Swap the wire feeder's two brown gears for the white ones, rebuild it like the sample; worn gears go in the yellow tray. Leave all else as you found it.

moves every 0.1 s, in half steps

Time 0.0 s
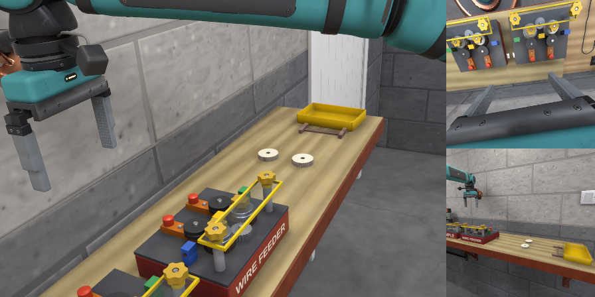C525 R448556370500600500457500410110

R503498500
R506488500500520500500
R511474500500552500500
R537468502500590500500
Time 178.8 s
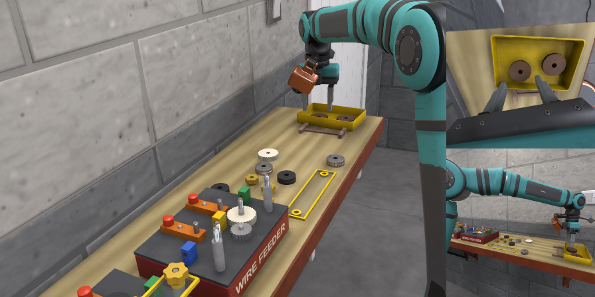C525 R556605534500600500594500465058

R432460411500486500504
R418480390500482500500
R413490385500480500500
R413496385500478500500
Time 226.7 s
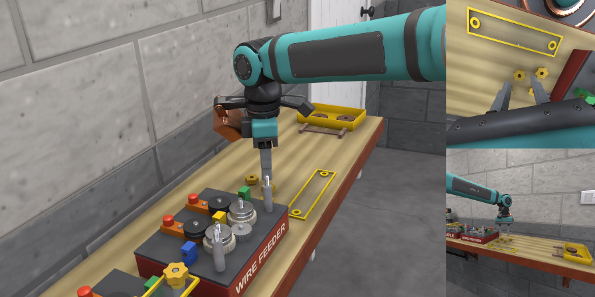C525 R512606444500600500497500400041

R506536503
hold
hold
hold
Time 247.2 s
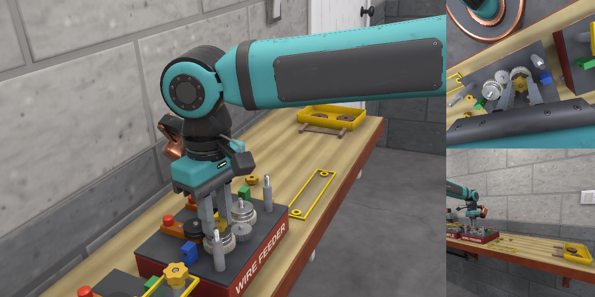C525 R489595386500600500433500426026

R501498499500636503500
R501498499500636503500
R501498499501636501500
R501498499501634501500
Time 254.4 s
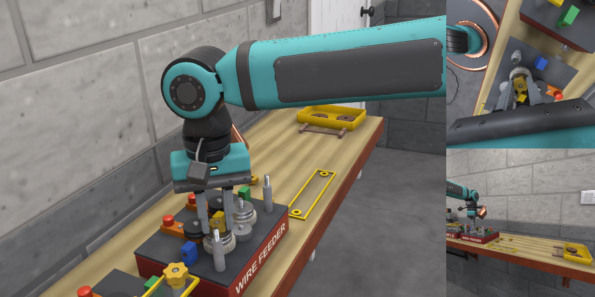C525 R489595386500600500400500497026

R501500499501638501500
R501500499501638501500
R501500499501638501500
R501500499501640501500
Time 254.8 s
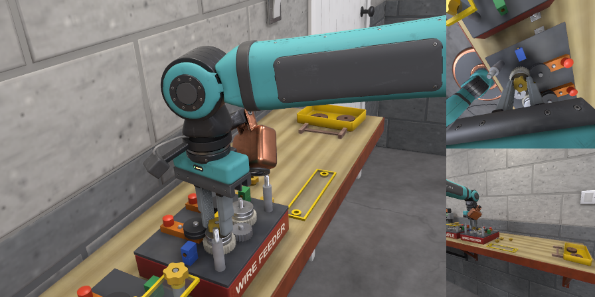C525 R489595386500600500423500564026

R501500499501636501500
R501500499501602501500
R501500499501558501500
hold
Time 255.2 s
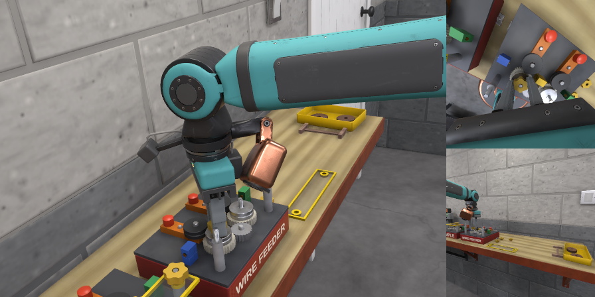C525 R488595386500600501477499597026

hold
hold
R503498500499504501514
hold
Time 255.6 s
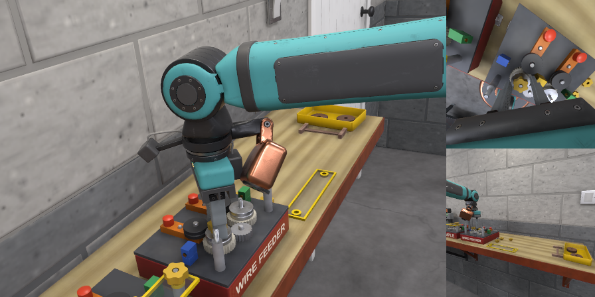C525 R489596386500600500478500598040

hold
hold
hold
hold
R501482499500494500500
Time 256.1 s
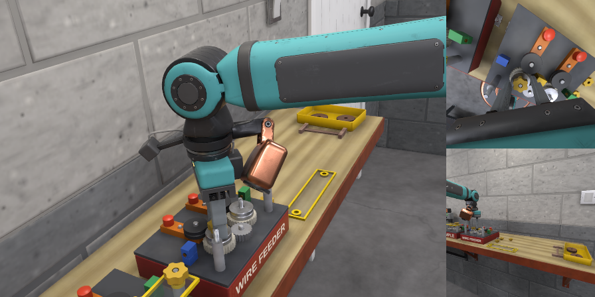C525 R489595386500600500479500598040

R503464503500484500500
R509446527500456500500
R516444556501428499500
R522456589501406499500
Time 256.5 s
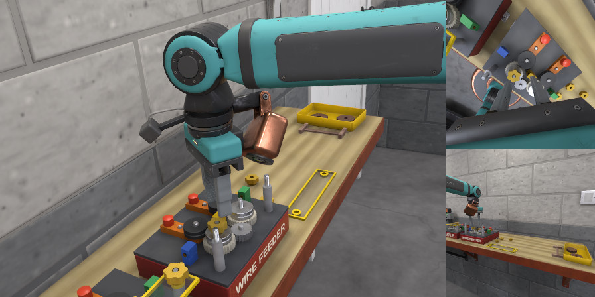C525 R490587392500600500453500588040

R525474604501400499500
R528488613500398500500
R529496614500398500500
R529500614503398500500
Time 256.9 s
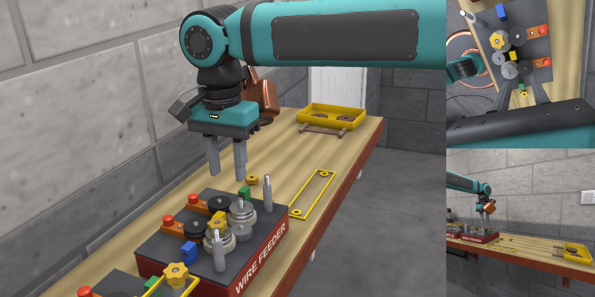C525 R494585411500600499411500545040

R529506614503396500500
R529510614503396500500
R529516614501392499500
R529520614503392500500
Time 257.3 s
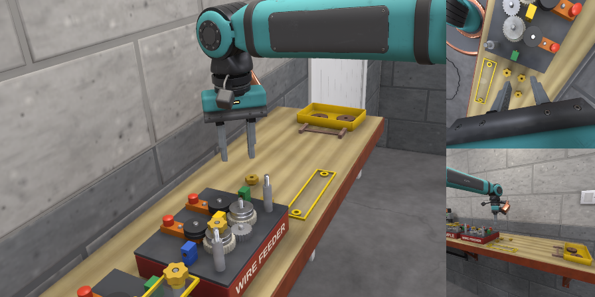C525 R499587430500600499401500483040

R528534613503390500500
R528548613503388500500
R525568602501386499500
R522586583501386499500
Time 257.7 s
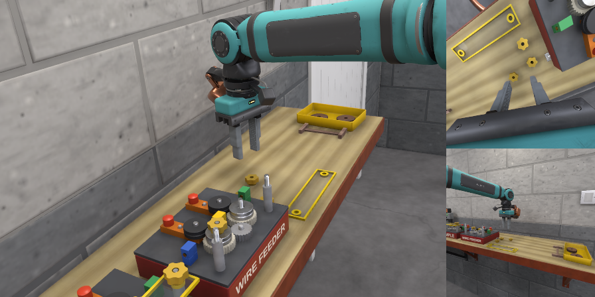C525 R503596449500600499433500426040

R515590554501394499500
R509578530501408501500
R505552512501432501500
R501526501501462501500
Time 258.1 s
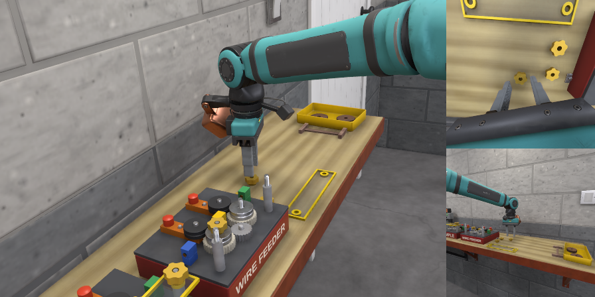C525 R505609455500600500479500402040

hold
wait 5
R500496497
hold
hold
